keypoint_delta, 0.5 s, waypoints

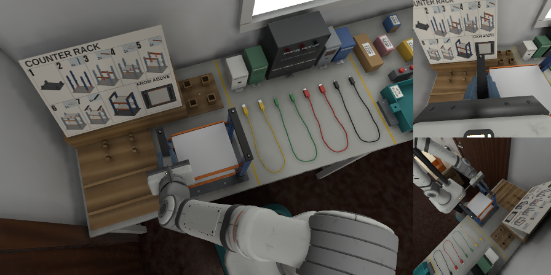R -121 805 216, -23 62 75, 96 0 29, 21. Camera 1894, -1 95 32, 100 1 0

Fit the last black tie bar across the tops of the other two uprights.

R500499500484501494516501504
